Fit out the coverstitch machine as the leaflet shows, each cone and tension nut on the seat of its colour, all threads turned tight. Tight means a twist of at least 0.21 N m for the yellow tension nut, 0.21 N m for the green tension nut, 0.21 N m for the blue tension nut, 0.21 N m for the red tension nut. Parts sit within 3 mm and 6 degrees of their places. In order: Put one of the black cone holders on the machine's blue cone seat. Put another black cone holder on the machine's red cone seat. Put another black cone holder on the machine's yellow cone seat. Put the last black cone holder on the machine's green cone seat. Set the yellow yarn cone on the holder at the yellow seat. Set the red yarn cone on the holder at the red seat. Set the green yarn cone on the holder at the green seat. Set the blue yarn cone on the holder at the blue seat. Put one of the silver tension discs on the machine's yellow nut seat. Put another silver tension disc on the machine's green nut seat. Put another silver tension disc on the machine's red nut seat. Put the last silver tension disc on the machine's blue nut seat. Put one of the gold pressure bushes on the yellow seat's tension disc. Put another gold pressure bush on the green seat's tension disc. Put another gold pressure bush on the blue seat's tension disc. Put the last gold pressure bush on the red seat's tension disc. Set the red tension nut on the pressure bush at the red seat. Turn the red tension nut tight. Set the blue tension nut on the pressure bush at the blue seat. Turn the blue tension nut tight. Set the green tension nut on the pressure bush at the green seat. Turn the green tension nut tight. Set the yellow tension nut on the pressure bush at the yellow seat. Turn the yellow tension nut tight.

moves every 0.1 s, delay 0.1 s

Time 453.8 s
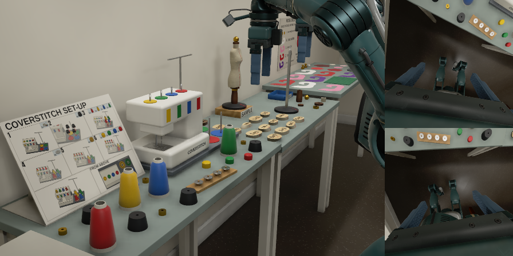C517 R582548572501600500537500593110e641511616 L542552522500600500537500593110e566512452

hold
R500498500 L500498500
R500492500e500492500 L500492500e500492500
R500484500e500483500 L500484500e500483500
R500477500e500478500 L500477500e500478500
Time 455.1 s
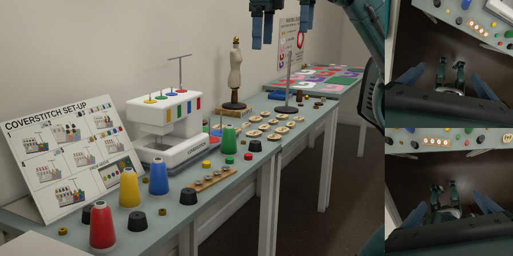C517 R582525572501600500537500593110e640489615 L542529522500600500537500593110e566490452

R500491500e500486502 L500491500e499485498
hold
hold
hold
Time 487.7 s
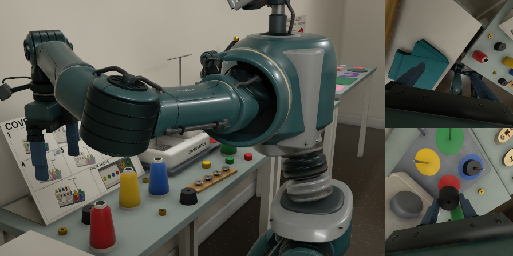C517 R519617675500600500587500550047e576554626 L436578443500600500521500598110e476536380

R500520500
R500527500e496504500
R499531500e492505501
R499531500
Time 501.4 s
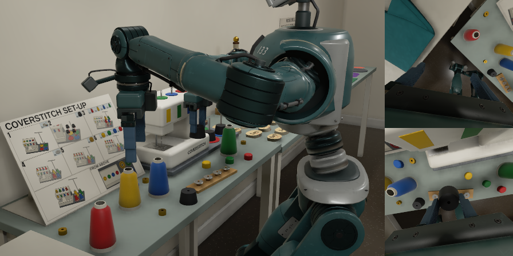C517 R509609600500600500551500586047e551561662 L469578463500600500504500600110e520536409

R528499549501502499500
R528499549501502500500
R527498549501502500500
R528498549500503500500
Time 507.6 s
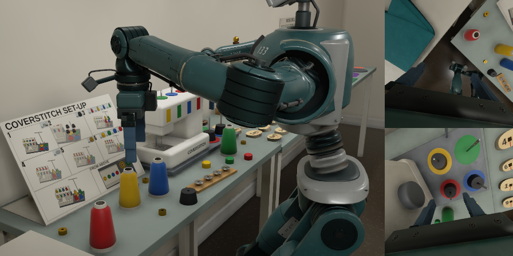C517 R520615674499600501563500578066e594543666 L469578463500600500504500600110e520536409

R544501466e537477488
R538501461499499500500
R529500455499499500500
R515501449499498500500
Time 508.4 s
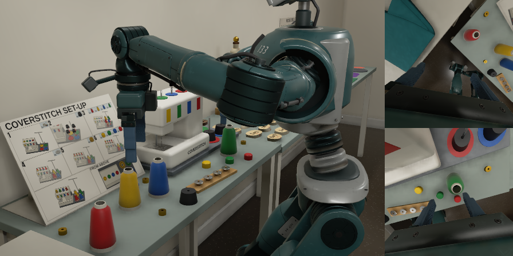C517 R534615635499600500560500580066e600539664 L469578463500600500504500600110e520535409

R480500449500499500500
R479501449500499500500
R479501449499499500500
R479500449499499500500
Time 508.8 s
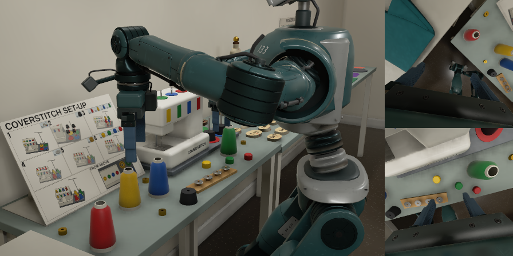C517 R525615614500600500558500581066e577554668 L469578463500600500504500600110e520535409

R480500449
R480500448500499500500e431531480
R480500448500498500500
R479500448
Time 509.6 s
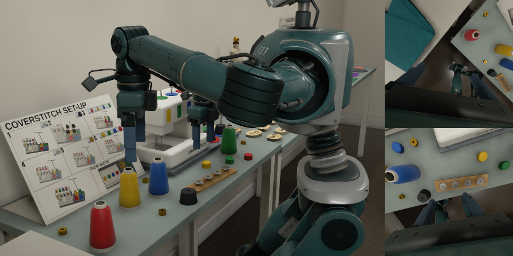C517 R508615571500600500555499583066e525572643 L469578463500600500504500600110e520536409

R481507451499498500500e464499457
R482518454e471498460
R484530461500499501500
R489538474
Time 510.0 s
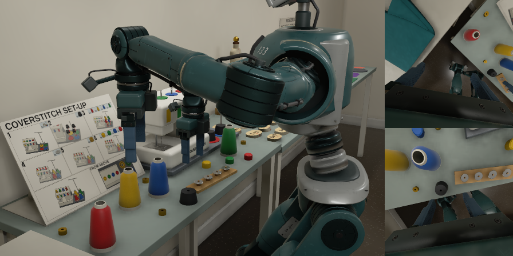C517 R500622552500600501554499584066e512572625 L469578463500600500504500600110e520535409

R494540486
R497533494
R499522498
R500510500
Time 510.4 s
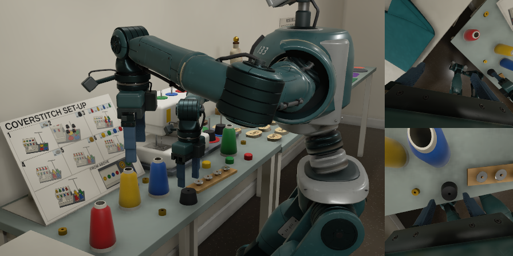C517 R498635548500600501554499584066e513578621 L469578463500600500504500600110e520536409

hold
hold
R501503501500500500493
R501508501
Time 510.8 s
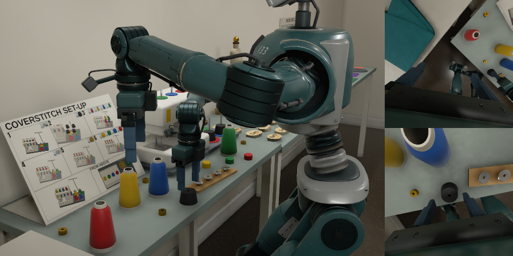C517 R498636548500600500554500584066e513579621 L469578463500600500504500600110e520536409

R500514502500500500493
R500518502
R500516501
R500511500
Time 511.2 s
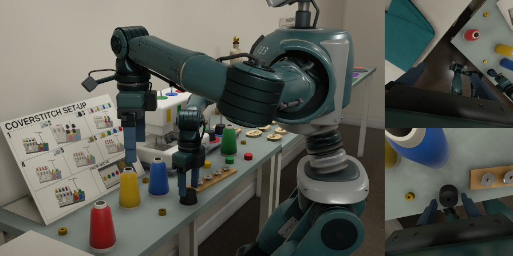C517 R499643548500600500554500584057e515582622 L469578463500600500504500600110e520536409

R500505500
hold
hold
R500500500500500500493
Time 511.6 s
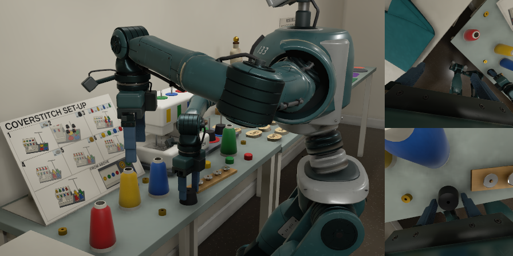C517 R499644548500600500554500584057e515582622 L469578463500600500504500600110e520536409

hold
R500500500500500500493
R500500500500500500493
hold
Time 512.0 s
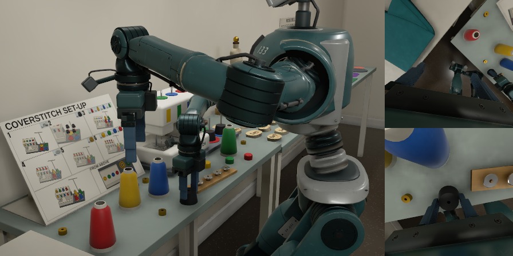C517 R499645548500600500554500584047e515582622 L469578463500600500504500600110e520536409

R500500500500500500493
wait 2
R500493500
R500487502
R504482511500501500500
R509480523500502500500
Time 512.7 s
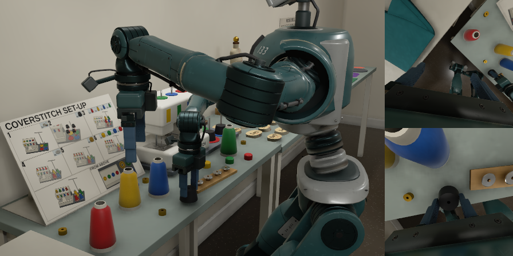C517 R499641549500600500554500584047e515580624 L469578463500600500504500600110e520536409

R514480535500503500500
R517481544500503500500
R519483548500503499500
R519483548500504499500
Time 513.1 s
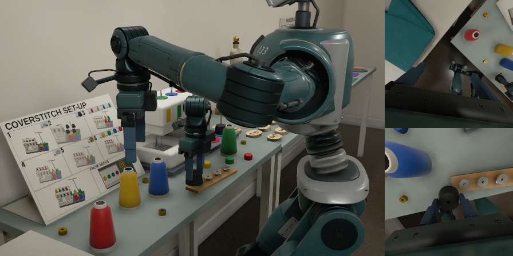C517 R505633565499600500557501582047e524574641 L469578463500600500504500600110e520536409

R519483548500504500500
R520483548501504500500
R520483548501503499500
R519483548500503499500
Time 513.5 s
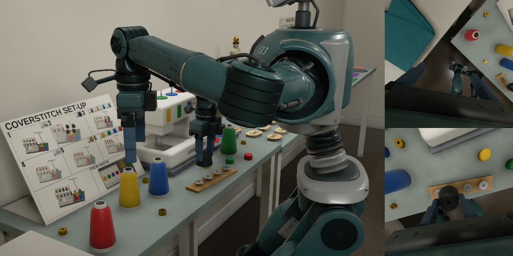C517 R512626582499600500561501579047e537568654 L469578463500600500504500600110e520536409

R519483548500504500500
R519483548501504500500
R519483548501504500500
R519483549500504499500
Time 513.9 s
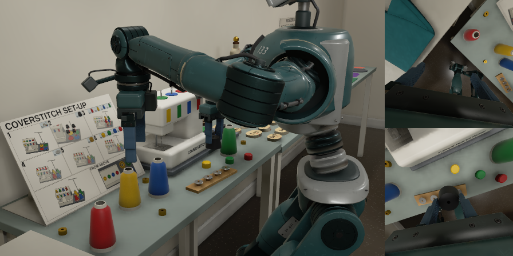C517 R522618605500600500566501575047e568555667 L469578463500600500504500600110e520536409

R519483548500504499500
R519483548501504500500
R519483548501503500500
R519483549500503499500
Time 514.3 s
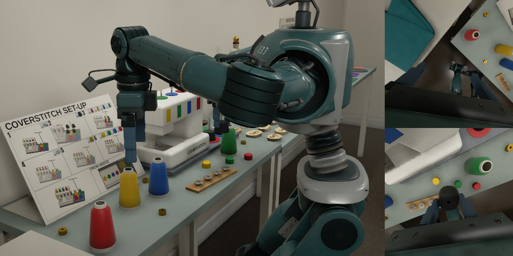C517 R530611625499600500570501572047e595544666 L469578463500600500504500600110e520536409

R517483550500504499500e545486485
R514485550501505500500e537493486
R509487552501505500500
R504489552500505500500
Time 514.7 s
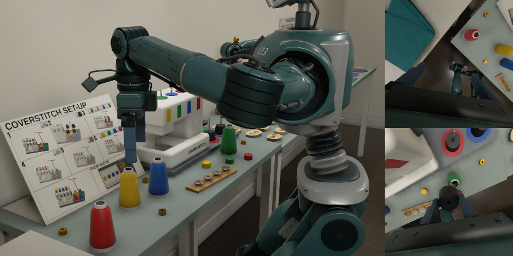C517 R536604646499600500574501567047e611540660 L469578463500600500504500600110e520535409

R498493553500504499500
R492495553501504500500
R485498552501504500500
R479501551501504500500
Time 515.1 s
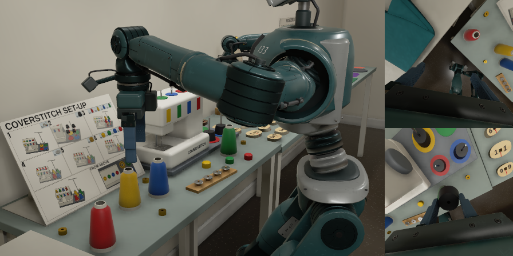C517 R535601669500600499578501562047e608540661 L469578463500600500504500600110e520535409

R474504547501504500500
R471506545501504500500
R470506544501503500500
R469506545501503500500
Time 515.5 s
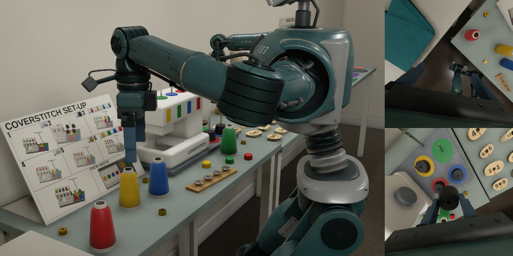C517 R524603689500600499582500558047e594544666 L469578463500600500504500600110e520535409

R469507544501504500500
R471508540501504500500
R476512532501503500500
R483517522
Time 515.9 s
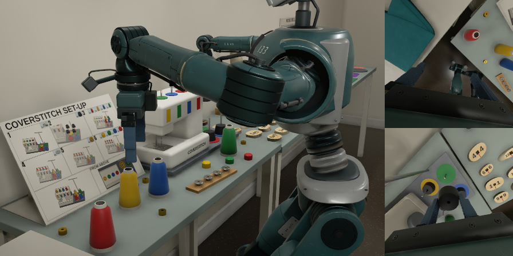C517 R512606706500600499585500553047e575549668 L469578463500600500504500600110e520535409

R491519511501501500500
R496516503
R499509500
hold
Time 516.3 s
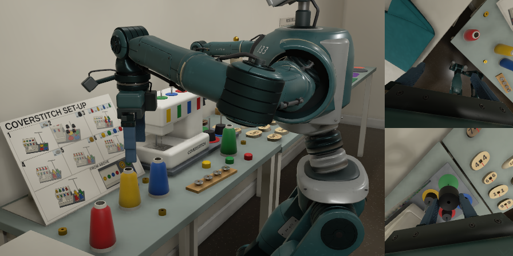C517 R509613711500600500585500552047e571552668 L469578463500600500504500600110e520535409

hold
hold
R499502499
R499504498
R499505498
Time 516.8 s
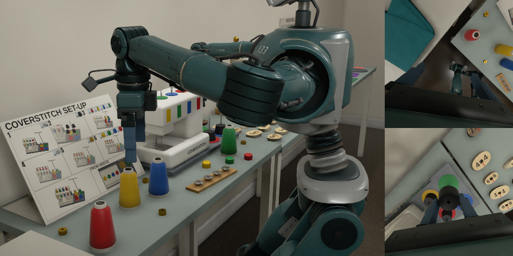C517 R509613710500600500585500552047e571552668 L469578463500600500504500600110e520535409

R499504500
R499505501
R500506501
R500506500
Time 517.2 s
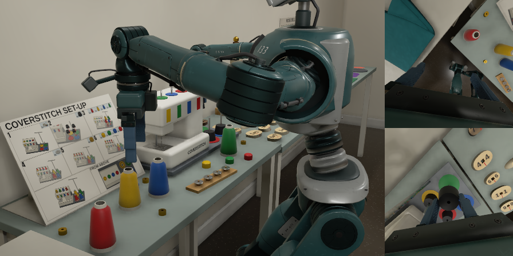C517 R509615710500600500585500552047e570552668 L469578463500600500504500600110e520535409

R500505500
hold
R500501500
hold
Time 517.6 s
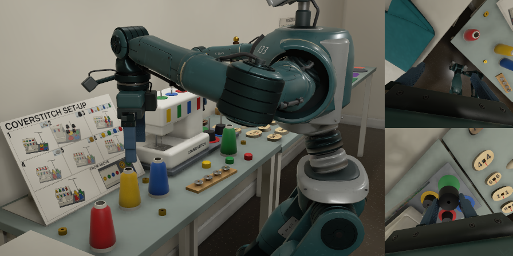C517 R509617710500600500585500552047e570553667 L469578463500600500504500600110e520535409

hold
R500505500
R500511500
R499520500
R499527500
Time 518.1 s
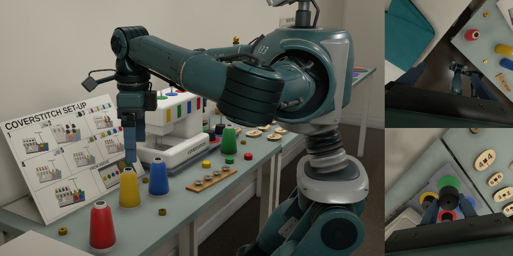C517 R509622710500600500585500552047e569554667 L469578463500600500504500600110e520535409

R500531500
R500531500
R500528500
R500521500
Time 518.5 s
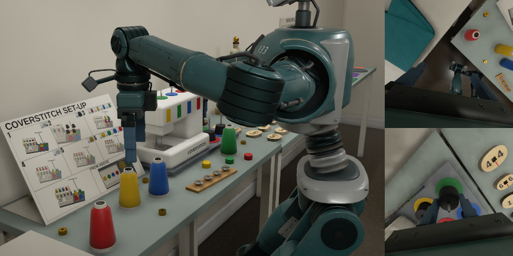C517 R509634710500600500585500552047e566559666 L469578463500600500504500600110e520535409

R500515500
R500510500500500500512
R500505500
R500502500
